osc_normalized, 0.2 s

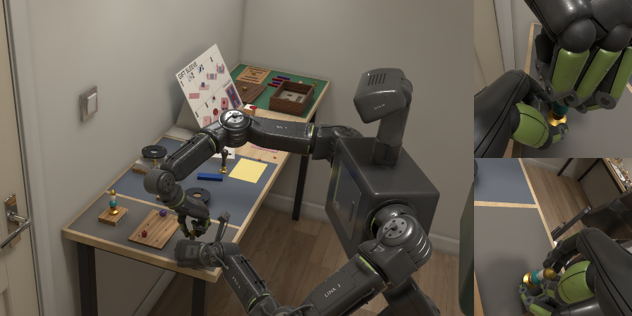R 467 -169 79, 0 0 -100, -96 -27 0, 13, tips 15 32 124, 24 60 125, 6 61 125, -10 40 66, -22 39 60. L 467 -166 13, -16 -70 -70, -97 25 -3, 13, tips 17 -27 124, 16 -66 125, 6 -45 63, -10 -43 56, -22 -42 51. Base. Camera 622 1174 1094, -17 -85 -49, -99 15 8

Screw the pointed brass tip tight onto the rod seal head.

[-0.003, -0.004, -0.004, -0.009, -0.009, -0.025, 0.75, 0.000, -0.017, 0.001, 0.002, 0.023, 0.003, 0.000, -0.006, 0.000, 0.000, 0.000, 0.000, 0.000, 0.000, 0.000, 0.000, 0.000, 0.000, 0.000, 0.000, 0.000, 1.00, 0.000, 0.000, 0.000, 0.000, 0.000, 0.000, 0.000, 0.000, 0.000, 0.000, 0.000, 0.000, 0.000, 0.000, 0.000, 0.000, 0.000, 0.000]
